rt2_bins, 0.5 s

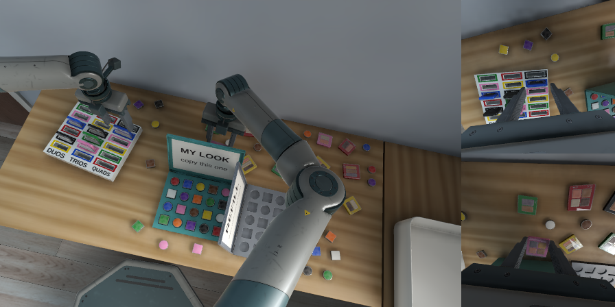R 651 -228 55, -19 7 -98, -16 -99 -4, 57. L 651 89 100, -1 -4 -100, -16 -99 5, 65. Camera 251 -254 978, 38 -2 -93, 14 -99 7

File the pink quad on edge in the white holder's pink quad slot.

0 138 126 183 149 124 58 163 115 107 174 101 153 181 79
